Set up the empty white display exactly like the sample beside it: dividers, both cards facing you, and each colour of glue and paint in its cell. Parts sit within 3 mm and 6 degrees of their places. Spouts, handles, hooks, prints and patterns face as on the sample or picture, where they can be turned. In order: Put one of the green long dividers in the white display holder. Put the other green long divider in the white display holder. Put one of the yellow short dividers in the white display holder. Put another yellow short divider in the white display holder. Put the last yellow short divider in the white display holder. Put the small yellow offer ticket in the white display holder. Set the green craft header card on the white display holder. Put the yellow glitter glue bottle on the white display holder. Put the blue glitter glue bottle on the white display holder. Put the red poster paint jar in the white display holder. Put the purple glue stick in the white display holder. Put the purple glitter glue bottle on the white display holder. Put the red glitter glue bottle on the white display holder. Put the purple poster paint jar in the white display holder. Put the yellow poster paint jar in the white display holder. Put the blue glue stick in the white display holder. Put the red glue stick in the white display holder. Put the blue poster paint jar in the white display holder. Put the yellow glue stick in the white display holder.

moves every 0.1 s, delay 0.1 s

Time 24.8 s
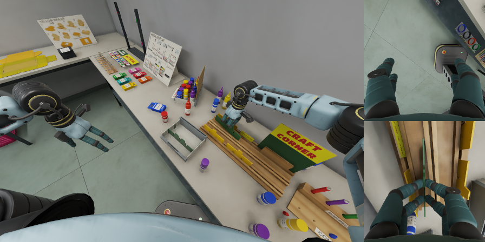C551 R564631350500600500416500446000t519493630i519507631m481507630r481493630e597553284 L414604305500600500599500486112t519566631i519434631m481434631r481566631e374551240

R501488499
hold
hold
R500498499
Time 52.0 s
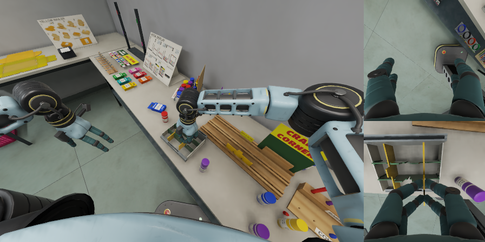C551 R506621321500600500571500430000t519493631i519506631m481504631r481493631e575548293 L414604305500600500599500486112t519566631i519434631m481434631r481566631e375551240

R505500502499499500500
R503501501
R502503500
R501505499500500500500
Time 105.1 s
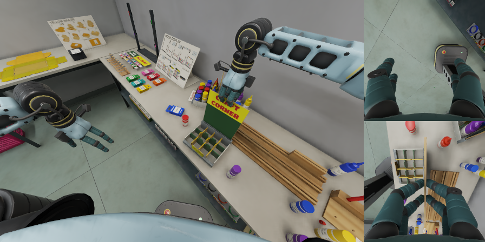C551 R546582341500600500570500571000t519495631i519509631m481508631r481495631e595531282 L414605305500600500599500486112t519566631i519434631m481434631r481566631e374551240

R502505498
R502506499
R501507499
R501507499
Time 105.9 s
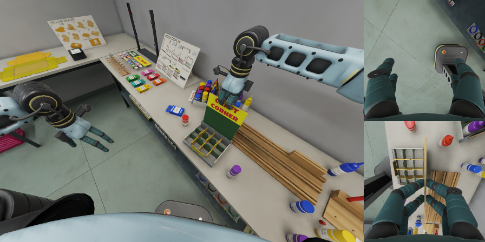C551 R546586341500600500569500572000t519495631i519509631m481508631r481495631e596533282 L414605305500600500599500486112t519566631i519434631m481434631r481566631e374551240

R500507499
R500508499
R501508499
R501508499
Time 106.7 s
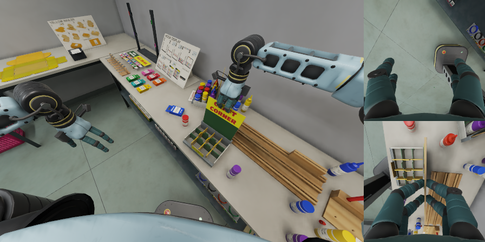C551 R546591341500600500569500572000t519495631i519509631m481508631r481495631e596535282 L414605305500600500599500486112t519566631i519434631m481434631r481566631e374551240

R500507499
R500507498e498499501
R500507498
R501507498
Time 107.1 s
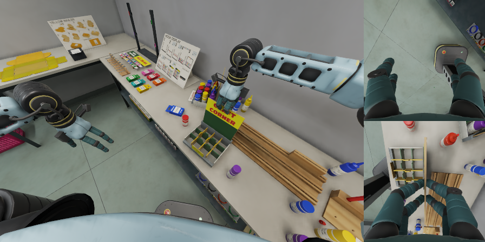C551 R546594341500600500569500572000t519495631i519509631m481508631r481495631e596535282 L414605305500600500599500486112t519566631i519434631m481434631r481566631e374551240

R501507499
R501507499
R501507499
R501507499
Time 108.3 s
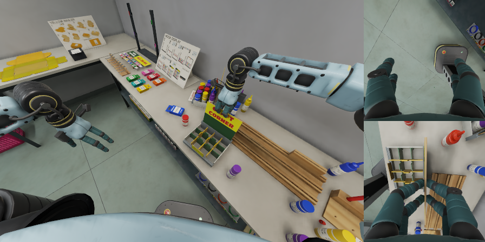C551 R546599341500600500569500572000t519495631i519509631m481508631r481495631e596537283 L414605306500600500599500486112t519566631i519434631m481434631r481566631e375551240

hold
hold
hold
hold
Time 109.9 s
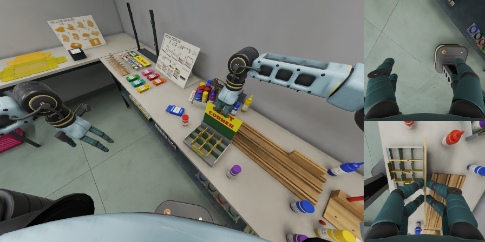C551 R546599340500600500569500572000t519495631i519509631m481508631r481494631e596537283 L414605305500600500599500486112t519566631i519434631m481434631r481566631e374551240

R501497499t500497500i500503500m500503500r500497500
R501492499t500494500i500505500m500505500r500494500
R502485500t500481499i500518499m500518499r500481499
R507472503502503500500t500484500i500514500m500514500r500484500
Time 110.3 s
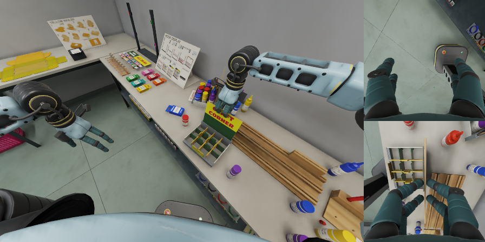C551 R546597340500600500569500572007t519489631i519513631m481513631r481490631e596536283 L414605305500600500599500486112t519566631i519434631m481434631r481566631e374551240

R514464509505506500500i500508500m500509500r500489500
R527469519509511500500t500497500m500502500
R540482528512515501500
R548498534514518502500
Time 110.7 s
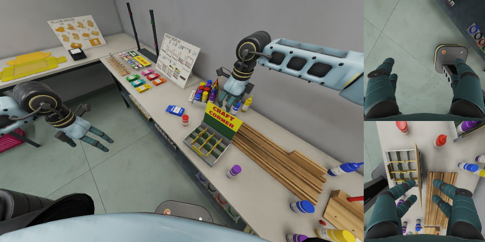C551 R550588344500600506574496567032t519476631i519524631m481524631r481476631e597533281 L414605305500600500599500486112t519566631i519434631m481434631r481566631e375551240

R553508537516519503500
R553515538516519504500
R553518537517519504500
R553520537517519505500
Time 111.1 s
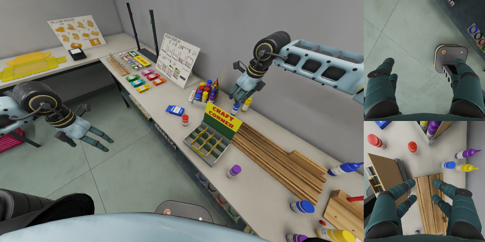C551 R565590356499598520586490550032t519476631i519524631m481524631r481476631e602535278 L414605305500600500599500486112t519566631i519434631m481434631r481566631e374551240

R553521537517519506500
R553522538517519507500
R553522538517519508500e507517497
R553522538517519508500
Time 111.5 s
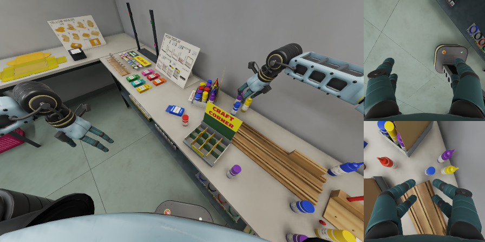C551 R580596368499593537595489531032t519476631i519524631m481524631r481476631e606541276 L414605305500600500599500486112t519566631i519434631m481434631r481566631e374551240

R552522537517518509500
R550523535516517509500
R546523532515515509500
R536522525512511507500
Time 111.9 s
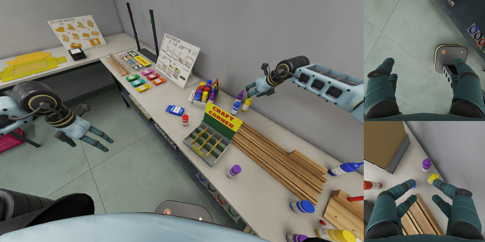C551 R596603380498586551599495511032t519476631i519524631m481524631r481476631e607546276 L414604305500600500599500486112t519566631i519434631m481434631r481566631e374551240

R525520517508507504500
R513516510505504502500
R506511504
R502507501
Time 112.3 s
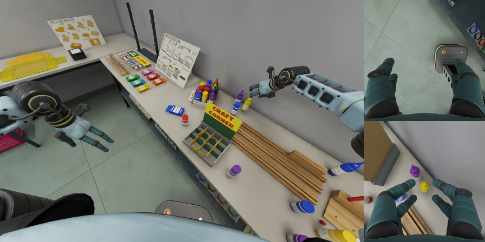C551 R603609386498582558600500503032t519476631i519524631m481524631r481476631e605552277 L414604305500600500599500486112t519566631i519434631m481434631r481566631e374551239

hold
hold
hold
hold
hold
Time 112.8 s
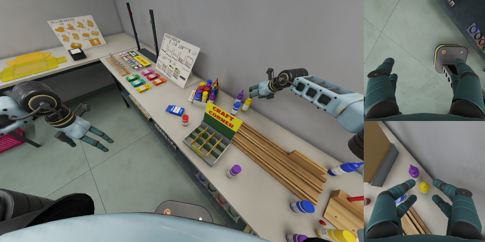C551 R603610386499581559600500503032t519476631i519524631m481524631r481476631e605553278 L414604305500600500599500486112t519566631i519434631m481434631r481566631e374551240

hold
hold
R499499499
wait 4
R500507498t500502500i500497499m500497499r500504499
R500517498t500506499i500491498m500491498r500510498
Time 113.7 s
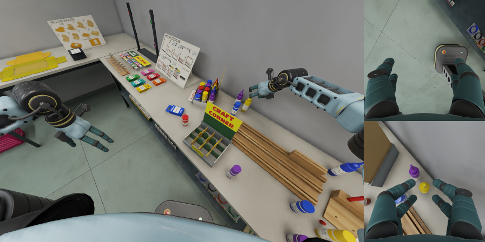C551 R603610386499581559600500503032t519476631i519524631m481524631r481476631e605553278 L414604305500600500599500486112t519566631i519434631m481434631r481566631e374551240

R500531498t500502499i500496499m500496499r500504499
R500540499t500506499i500491498m500491498r500508498
R500538499t500498501i500504501m500504501r500495501
R499530499
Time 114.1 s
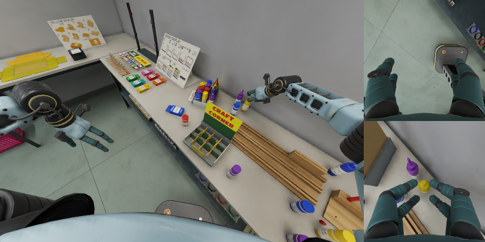C551 R603619386499581559600500503019t519481630i519517629m481517629r481483629e604556279 L414604305500600500599500486112t519566631i519434631m481434631r481566631e374551240

R500518498
Ri500503501m500503501
hold
hold
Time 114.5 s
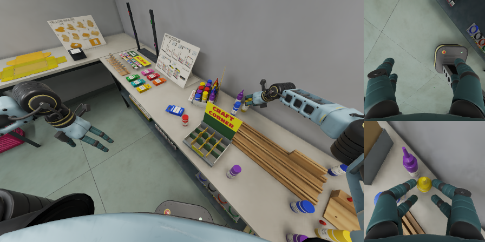C551 R603625386499581559600500503028t519478631i519522631m481522631r481478631e602560279 L414604305500600500599500486112t519566631i519434631m481434631r481566631e374551240

hold
R499501499t500506500i500494500m500494500r500505500
R499502500500499500500t500503500i500498500m500498500r500502500
Rt500505499i500492498m500492498r500508498
Rt500505500i500495500m500495500r500504500
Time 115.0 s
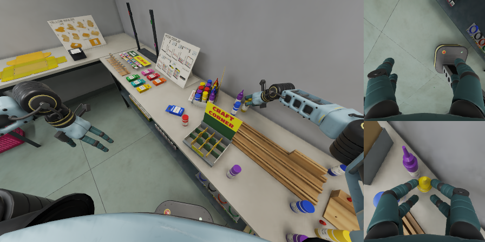C551 R603625386498581559600500503022t519481631i519520631m481520631r481480631e602560280 L414604305500600500599500486112t519566631i519434631m481434631r481566631e374551240

Rr500504500
Rt500499500i500502500m500497501r500503501
Ri500501500m500496501r500503501
Rr500504500
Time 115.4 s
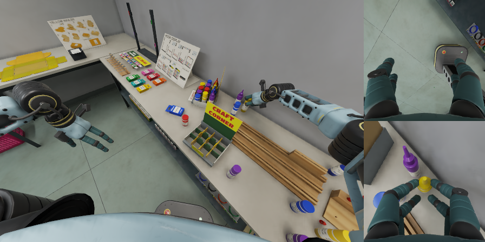C551 R603626386498581559600500503020t519483631i519519631m481515631r481485631e602561280 L414604305500600500599500486112t519566631i519434631m481434631r481566631e374551240

R500499499t500505499i500493498m500495498r500504498
R500496498t500511497i500485495m500489494r500510495
R500493498t500514495i500479492m500484491r500516492
R500489498
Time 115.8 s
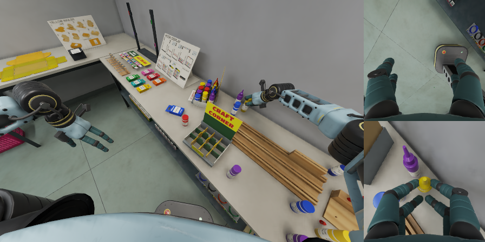C551 R603625386498581558600500503017t519485631i519517631m481507628r481492628e602561280 L414604305500600500599500486112t519566631i519434631m481434631r481566631e374551240

R500486499t500513495i500479491m500490495
R500484499
R500487499
hold
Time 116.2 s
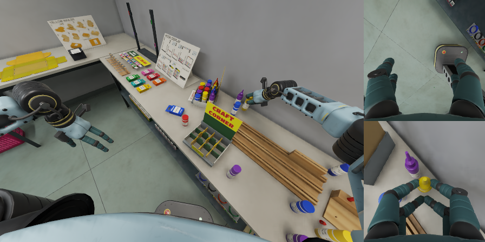C551 R603622386498581559600500503016t519485630i519517631m481505627r481494628e603559279 L414604305500600500599500486112t519566631i519434631m481434631r481566631e374551239

hold
hold
hold
R501494491
R502489482500501500500
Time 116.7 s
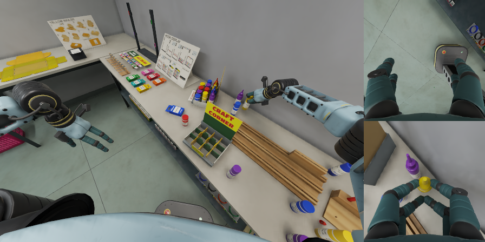C551 R603621386498581558600500503016t519485630i519517631m481505627r481494628e603558279 L414604305500600500599500486112t519566631i519434631m481434631r481566631e374551239

R503479466500504500500
R504472451499507501500
R505465439498510501500e540470451
R505462432497512501500
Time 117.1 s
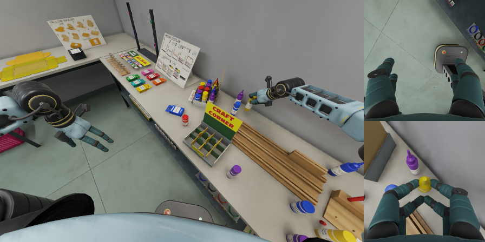C551 R604616379500581559600499500016t519485630i519517631m481505627r481494628e611553272 L414604305500600500599500486112t519566631i519434631m481434631r481566631e374551239

R505460429497513501500
R504460429497514501500
R500460429497514501500
R494461429498514501500
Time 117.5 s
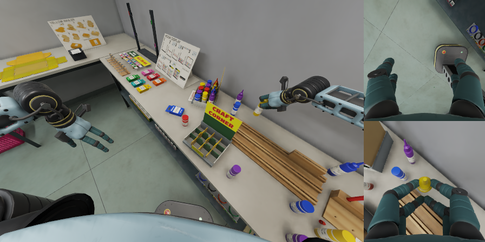C551 R605605359507582556599500488016t519485630i519517631m481505627r481494628e622547255 L414605305500600500599500486112t519566631i519434631m481434631r481566631e374551240

R483464431498514500500
R471468433498514500500
R457474439498514500500
R446480445498514500500
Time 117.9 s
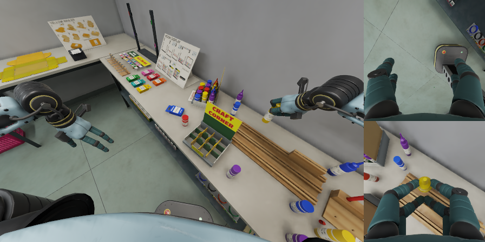C551 R602594339514583554596501474016t519485630i519517631m481505627r481494628e627547240 L414605306500600500599500486112t519566631i519434631m481434631r481566631e374551240

R438486452499514499500e496487515
R433490457499514499500e491480531
R430492460499514499500
R429493462499514499500
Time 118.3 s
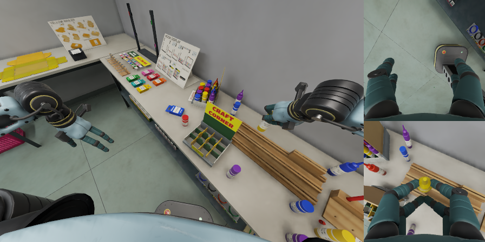C551 R585589323522583551592500460016t519485630i519517631m481505627r481494628e626544241 L414605306500600500599500486112t519566631i519434631m481434631r481566631e374551240

R427497468500514499500
R425502477500514499500
R426511494501514499500e438477582
R429519511501514499500e428486579
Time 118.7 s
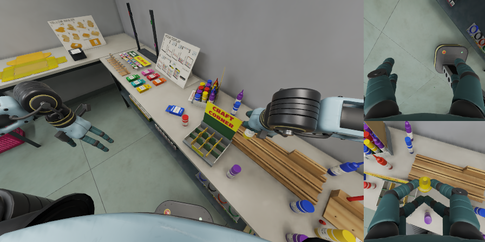C551 R564587313530583547585499447016t519485630i519517631m481505627r481494628e618535259 L414604306500600500599500486112t519566631i519434631m481434631r481566631e374551240

R438527530502514499500
R447532543502513499500
R456535551503512500500
R463536553503511500500
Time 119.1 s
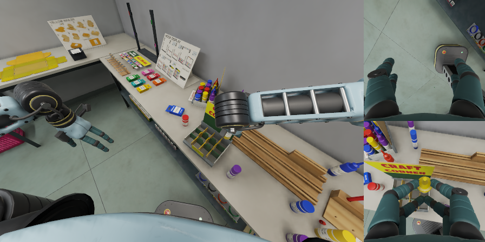C551 R545594319538582543576498435016t519485630i519517631m481505627r481494628e597533281 L414605306500600500599500486112t519566631i519434631m481434631r481566631e375551240

R472532545503508500500
R480526533502505500500
R488518520
R494512509
